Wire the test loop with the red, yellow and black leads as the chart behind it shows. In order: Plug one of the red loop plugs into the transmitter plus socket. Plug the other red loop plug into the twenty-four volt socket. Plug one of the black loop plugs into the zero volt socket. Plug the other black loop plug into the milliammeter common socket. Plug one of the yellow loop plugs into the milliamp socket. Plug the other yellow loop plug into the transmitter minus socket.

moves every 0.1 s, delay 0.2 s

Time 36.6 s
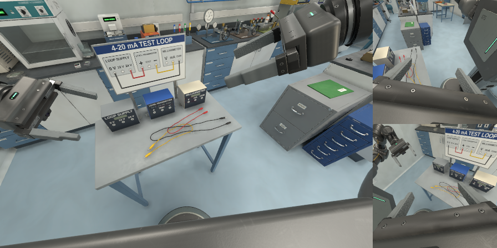C549 R521529314424556532536495593110e628519302 L437555305590542510501520402110e343566257 E494549

hold
R500497500 L500497500
R500490500e500491500 L500490500e500491500
R500481500e500482500 L500482500e500482501
R500475499e500476500 L500475499e500476501
R500475499e499476500 L500474499e500476502
R500477500e499477500 L500476500e500478501
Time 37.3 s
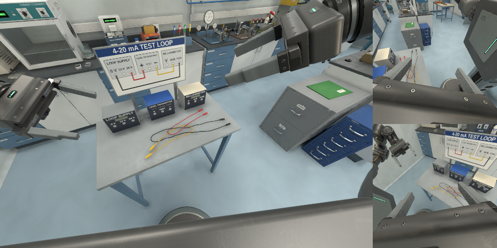C549 R521528314424556532536495593110e627519302 L437554305590542510501520402110e343565258 E494549

R500483500e501481500 L500484500e500481498
Re502488500 L500492500e499488497
L500498500e500496499
hold
hold
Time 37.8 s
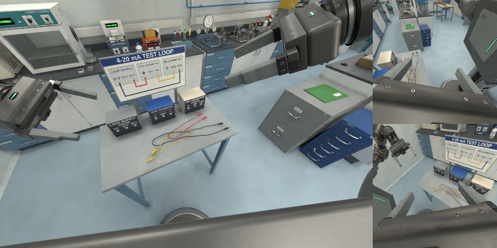C549 R521530314424556532536495593110e628520302 L437556305590542510501520402110e343566257 E494549

hold
R502506507499500502460 L496509501499496501460
R504515514497500505460 L491519503497492502460
R507525522495500508460 L485530506495488503460
R510531527495500510460 L481535508495485503500
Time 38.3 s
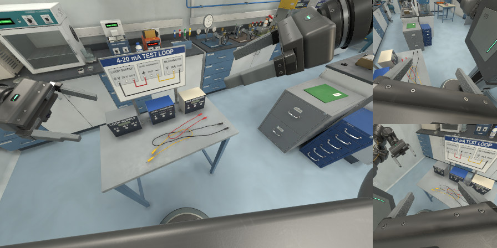C549 R522532317422555531536498593103e630524302 L435559306589543514506519402109e342566254 E494549

R513537530495501510460 L478541509494483503460
R515539529496503509460 L477543508494482504460
R518540527496505507469 L477544508494482504464
R520542525497506505500 L476544508494482504500
R522544522497507503500 L476544508493482504500
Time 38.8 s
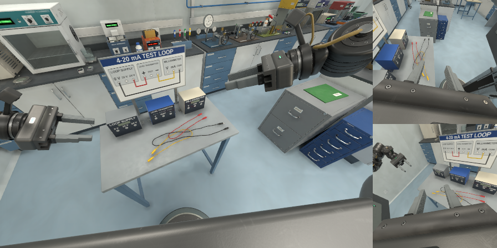C549 R528551331415544530538511592032e640548295 L424580310579551533533510406037e338560233 E494549

R524545520497508502500 L475544508493482504500
R526546517498509500500 L475544508493482504500
R527546513498508498500 L475544508494482504500
R527547510498508497500 L475544507494481504500
R528547508498508496500 L475544506494482504500
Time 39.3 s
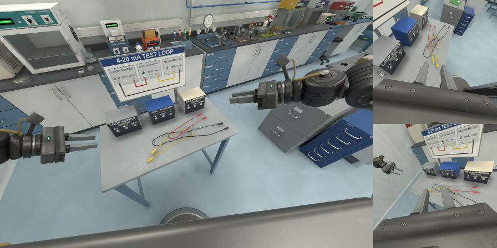C549 R541574340419544539550516585029e648558280 L412603314562561549561502420030e337549226 E494549

R530547504498508494500 L476542506493483504500
R531546501499507492500 L478537506494484504500
R532546498498506491500 L484529504496488503500
R533547495498506490500 L489521503497492502500
R533545492498505489500 L494510501498496502500
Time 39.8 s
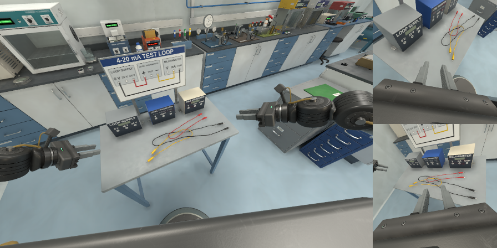C549 R556598342430554547562512578029e652559269 L401622317543569558580500440030e337556227 E494549

R533544489498505489500 L498503500499498501500
R532540489498504489500
R529537489498503490500
R522528491498502492500
R515519494498501494500
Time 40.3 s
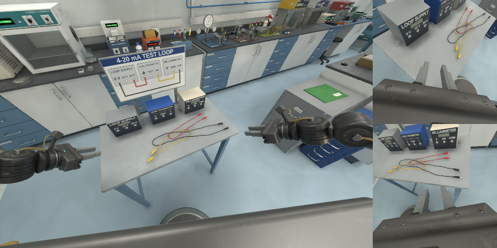C549 R572620337445567550569503572029e654556261 L399625318540571558583500444030e337558228 E494549

R507509497
R503504499
hold
hold
hold
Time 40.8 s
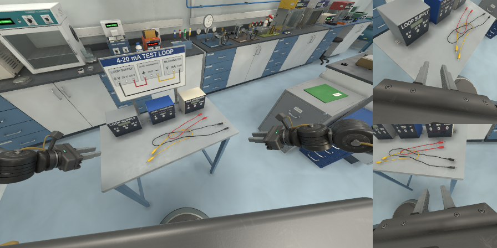C549 R577625335449571549570501572029e655556260 L399625318540571558583500444030e338558227 E494549

B500500496
B500500485
B500500469
R501500499 L501500501 B500500454
R502500499 L502499501 B500500441
R502500499500501500500 L502499501 B500500432
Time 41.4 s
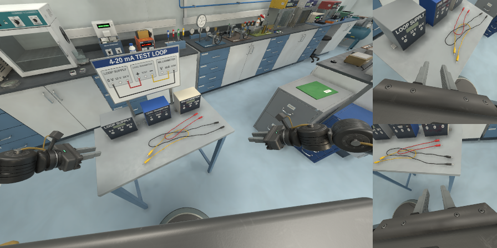C549 R577625335449571549570500572029e655556260 L399625318540571558583500444030e338558228 E494549

B500500427
R501500499 B500500427
L500500500 B500500430
B500500438
B500500447
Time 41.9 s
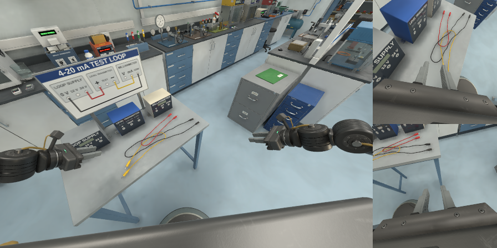C549 R577625335450571549570500571029e655556259 L399625318540571558583500444030e338559228 E494549

R499499500 B500500461
L499500499 B500500477
R498499501
R497500501 L498500498
hold
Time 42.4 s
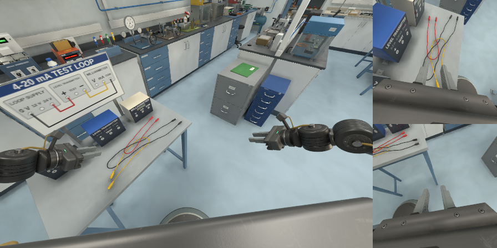C549 R577625335449571549570501571029e655556260 L399625318540571558583500444030e337559228 E494549

hold
R501500500500499500500
hold
hold
hold
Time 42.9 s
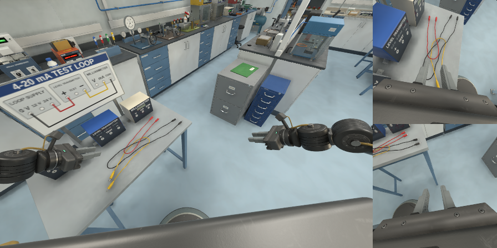C549 R576625335449571549570500572029e655556260 L399625318540571558583500444030e337558227 E494549

E506500
E527500
E558500
E588499
E602499
E595499
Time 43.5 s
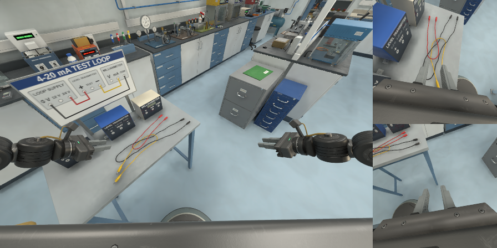C549 R595625319459571558582500557029e657556230 L417625334550571550571500429030e340558257 E505549

E568500
hold
hold
hold
hold
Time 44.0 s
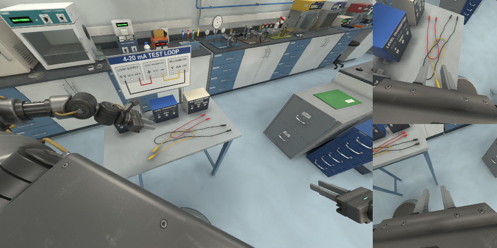C548 R619625281481571568596500526029e648556176 L457625355564571530543500409030e358558309 E524549

hold
hold
L507502505500499500500
L516505512500498500500
L526507519500497499500
L531509524501496499500
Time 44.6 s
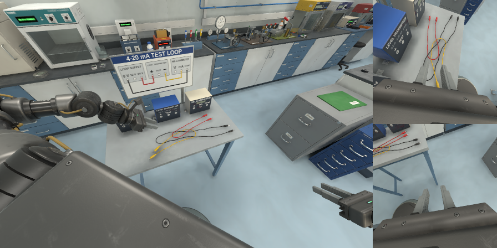C548 R619625280482571568597500526029e648556175 L461626358564571530543500410030e360566312 E525549

L538511528501496500500
L542512530501496500500
L545512532500495499500
L544512532500495499500
L544512532501495500500
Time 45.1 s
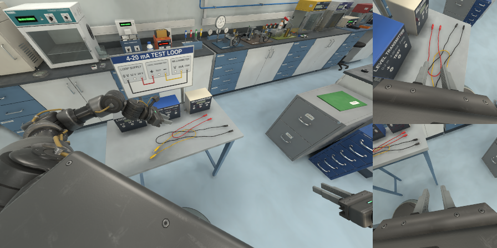C548 R619625280482571568597500526029e648556175 L480631372563570535549500413030e380592324 E525549

L544512532501495500500
L543513532501494499500
L543513532501494499500
L543513532501494499500
L542512532501495499500
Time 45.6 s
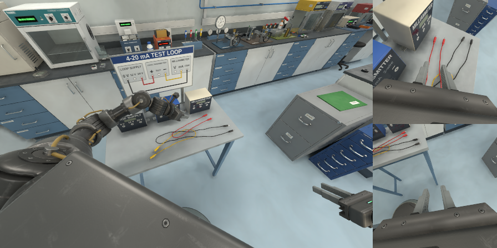C548 R619625280482571568597500526029e648556175 L503638388560568541557500418030e406604334 E525549

L541514532501495499500
L539516530501495499500
L530521524501496500500
L521524518501497500500
L512523512
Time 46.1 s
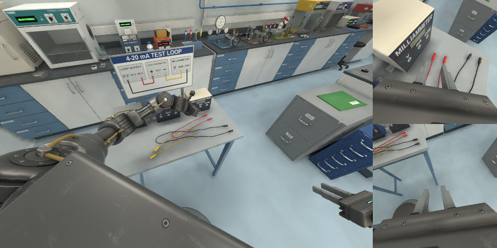C548 R619625280482571568597500526029e647556175 L523646402558568546562500422030e429607339 E525549

L506518506
L500510503
L499504501
hold
hold
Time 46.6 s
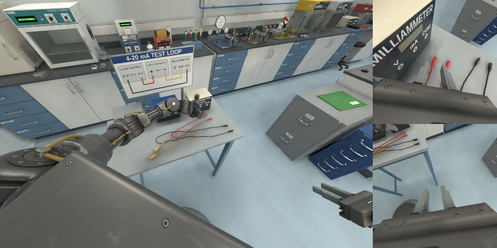C548 R619625280482571568597500526029e648556175 L527653406557567547564500423030e434609338 E525549

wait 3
L505508504
L510516508
L513520511
L512518511500499499500
L510516508
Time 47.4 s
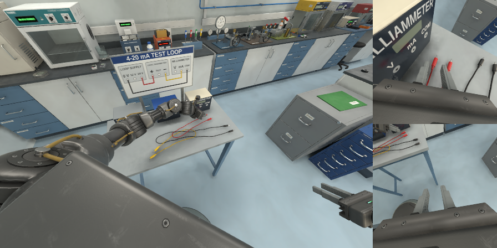C548 R619625280482571568597500526029e648556175 L530658409557567547563500423030e439609338 E525549

L507513505
L503506503
hold
hold
L500502501500500500470
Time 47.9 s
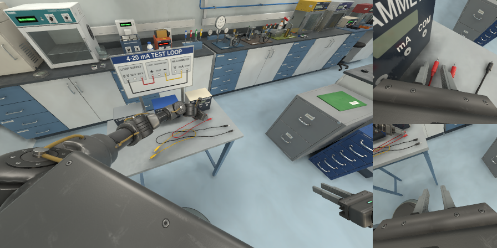C548 R619625280482571568597500526029e648556175 L534663411557567548564500423030e445609338 E525549

hold
hold
hold
hold
hold
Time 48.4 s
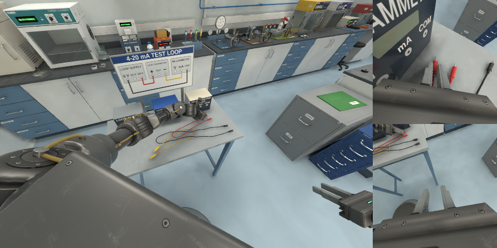C548 R619625280482571568597500526029e648556175 L533663412557566548564500423011e445609338 E525549

L501502499
hold
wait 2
L501493497499499500500
L501483494499498499500
L495471491499494497500
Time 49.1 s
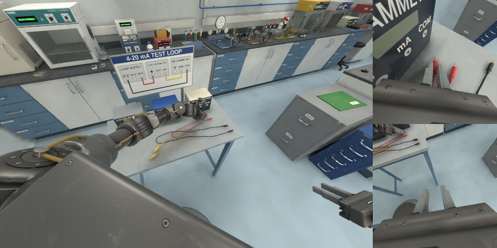C548 R619625280482571568597500526029e648556175 L534662411557567548565499424011e444609338 E525549

L487468487499490495500e477510492
L476473484499486494500
L468481482498484493500
L463486482498483492500
L461488483498483492500
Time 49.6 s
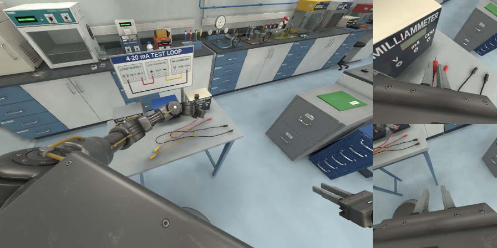C548 R619625280481571568597500526029e648556175 L525649404553563557578492437011e432614334 E525549

L461490483498483492500
L460491482498482492500
L462493481498482492500
L462494482498482492500
L462497482498482492500e473508476
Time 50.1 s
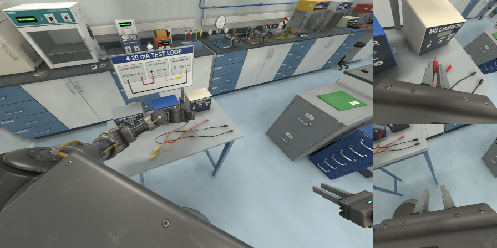C548 R619625280481571568597500526029e648556175 L505644395542559569591478464011e414620323 E525549

L461498483498482493500
L462500482498482493500
L462501482499482493500
L464503483499483493500
L465504485498484493500e484492497
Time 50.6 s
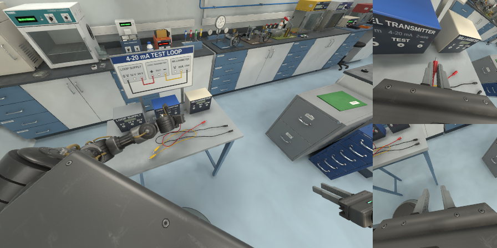C548 R619625280481571568597500526029e648556175 L486643386526557578593464495011e400621313 E525549

L467505486498485493500e495500495
L468505486499485494500e508512491
L468507488499486495500e514519485
L470512493499486496500e510519483
L475515501499488496500e501509486
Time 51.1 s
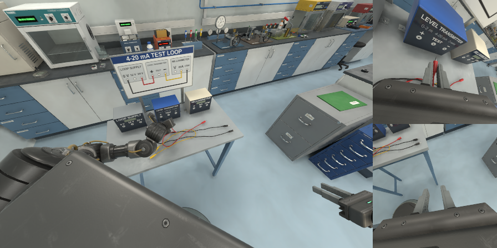C548 R619625280481571568597500526029e648556175 L469645377513557581586453519011e398623309 E525549

L484515508500492498500
L491512509500496499500
hold
L500501501
hold
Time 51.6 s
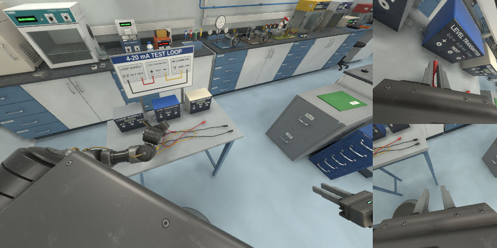C548 R619625280482571568597500526029e648556175 L462651379505558582581450530011e396624305 E525549

hold
hold
hold
hold
hold
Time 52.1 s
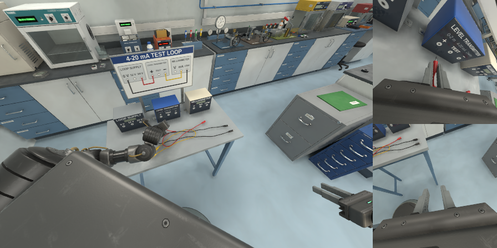C548 R619625280482571568597500526029e648556175 L462651379505558582581450530011e396624305 E525549

hold
L500500501
L498499509
L495498517
L493498520499500500500
L493500518
L494500514
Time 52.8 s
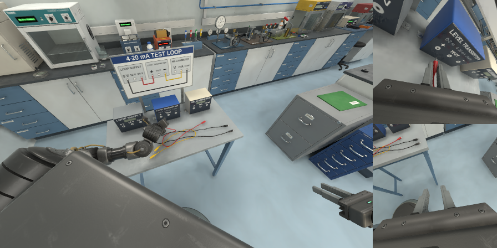C548 R619625280481571568597500526029e648556175 L460651385505558581581450531011e392621306 E525549

L496499511
L497499509
L497500508
L498500505
hold
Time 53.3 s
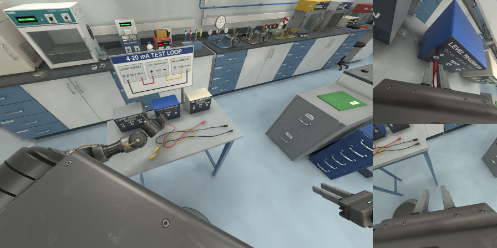C548 R619625280481571568597500526029e648556175 L458651391505558581581451531011e391621304 E525549

hold
L498500506
L497500510
L496500512
L496500514
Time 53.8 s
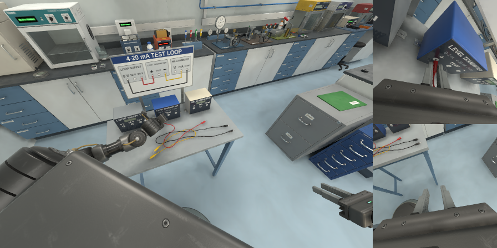C548 R619625280481571568597500526029e647556175 L457651392505559581581451531011e391622304 E525549

L496501514
hold
hold
hold
L499500504
L501500499
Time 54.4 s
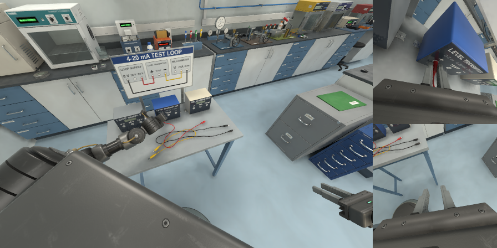C548 R619625280481571568597500526029e647556176 L457651394506559580582451531011e392622304 E525549

L501500498
hold
hold
hold
hold
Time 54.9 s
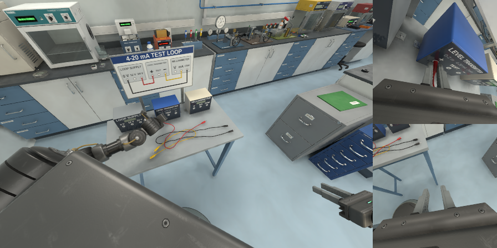C548 R619625280482571568597500526029e648556175 L457651393505558581581450531011e391621304 E525549

L501500498500500500519
hold
hold
hold
hold
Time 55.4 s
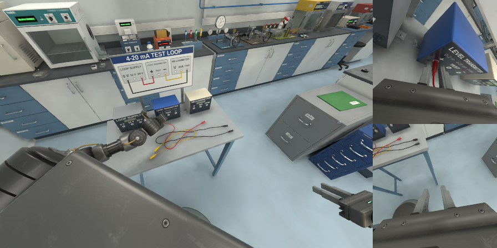C548 R619625280482571568597500526029e648556175 L457651392505558581581450531030e391621304 E525549

L500500500
hold
hold
L500498499
L500493493
L502487486500501500500
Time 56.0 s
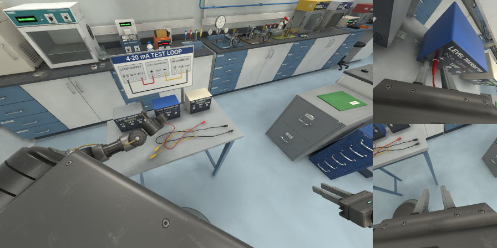C548 R619625280482571568597500526029e648556175 L457651392505558581581450531030e391621304 E525549

L507482481500504501500
L514481481501508503500
L522487489502512506500
L529495498502516507500
L531500503502518507500
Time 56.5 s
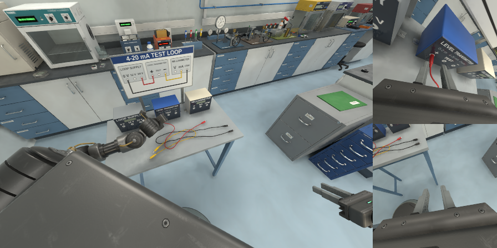C548 R619625280482571568597500526029e648556175 L461643385509558581585452524030e388618307 E525549

L531501503501519507500e509505504
L530500502501519508500
L531500502502519508500
L531501502502518507500
L531502502501518507500
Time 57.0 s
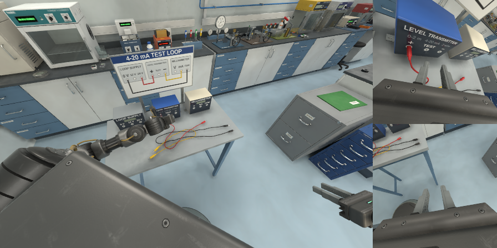C548 R619625280482571568597500526029e648556175 L477643386527558577593465494030e393619310 E525549

L530500502501518507500
L530500502502518507500
L530500502502519507500
L529501501502519508500
L529501502502518508500
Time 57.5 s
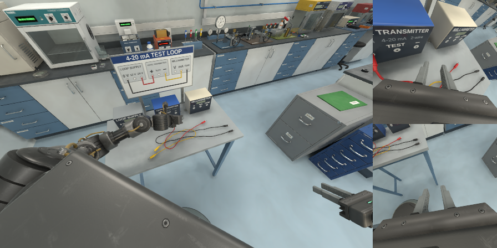C548 R619625280482571568597500526029e648556175 L492643387542559568590477464030e401617319 E525549

L530501501501518508500
L529500501501518507500
L529500501502518507500
L529501501502518507500
L528503502502517507500
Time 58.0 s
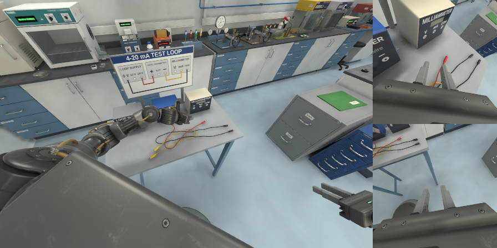C548 R619625280482571568597500526029e647556175 L507643387554564555576491436030e411613329 E525549

L526511503501515506500
L522520504501511505500
L514521503500506503500
L508517503500503501500
L502510502
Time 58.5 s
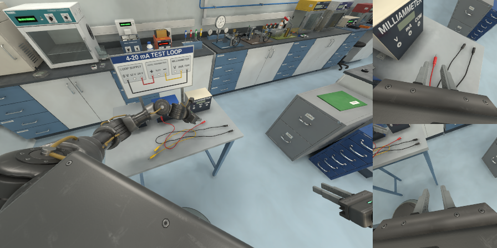C548 R619625280482571568597500526029e647556175 L520649389559569542558500419030e422611335 E525549

hold
hold
L500500500
hold
L503504502
L508511505
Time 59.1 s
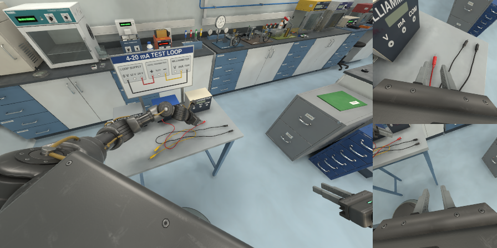C548 R619625280482571568597500526029e647556175 L522653390560569541557500418030e423612334 E525549

L513517508500499500500
L514520509
L512518508
L508514506
L505509504
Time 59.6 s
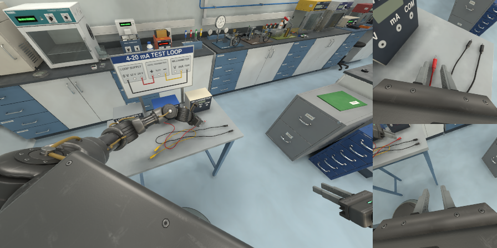C548 R619625280482571568597500526029e647556175 L527660393559569541557500418030e430614334 E525549

hold
hold
hold
L500501500500500500470
hold
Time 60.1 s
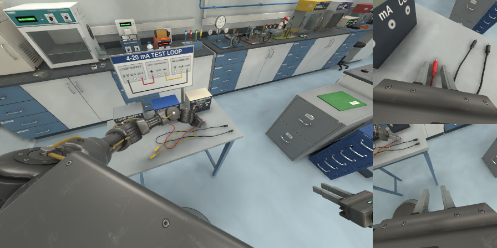C548 R619625280482571568597500526029e648556175 L529663394559569542557500418030e432614334 E525549

hold
hold
hold
hold
hold
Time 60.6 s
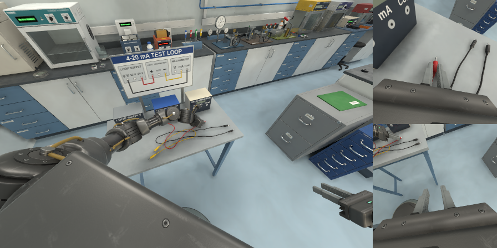C548 R619625280481571568597500526029e648556175 L529663394559569542557500418011e432614334 E525549

hold
L500491501500499499500
L498480500500497499500e496499500
L489470498500493498500e488500498
L478468494499488497500
L464474490498485495500
L454482486498483495500
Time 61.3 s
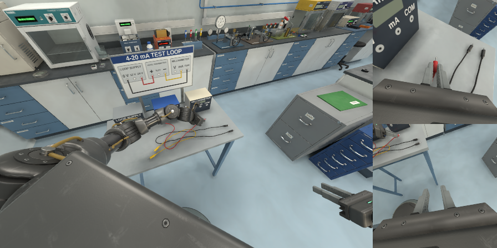C548 R619625280481571568597500526029e647556175 L526654393558568546563499422011e426614333 E525549

L448487485498481495500
L447488485499481495500
L446490484499481494500
L447492483498481494500
L448493484498481495500
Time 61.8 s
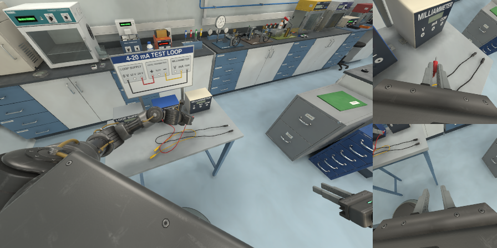C548 R619625280481571568597500526029e648556175 L502646387547565560583490446011e405615323 E525549

L447495484498481495500e463495475
L447497484498481495500
L447499484498481495500
L447500484499481495500
L447502484499481495500
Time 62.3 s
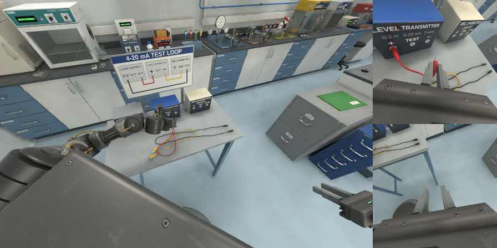C548 R619625280481571568597500526029e648556175 L475643378531563571595480476011e385612311 E525549

L448504484498481495500
L448504484498481495500
L448505484499481495500
L450505485499481495500
L454508490499483496500
